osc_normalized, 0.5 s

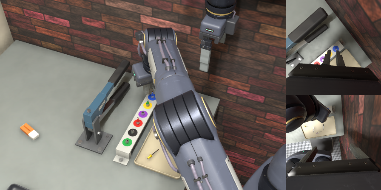R 348 -278 1032, 0 0 -100, 0 -100 0, 110. L 503 -237 866, 19 -17 -97, -65 -76 0, 17. Camera 151 464 1688, 32 -60 -74, -89 -46 -2

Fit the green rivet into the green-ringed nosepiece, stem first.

[0.000, 0.000, 0.000, 0.000, 0.000, 0.000, -1.00, -0.013, 0.109, -0.155, 0.000, 0.000, 0.000, 0.70]
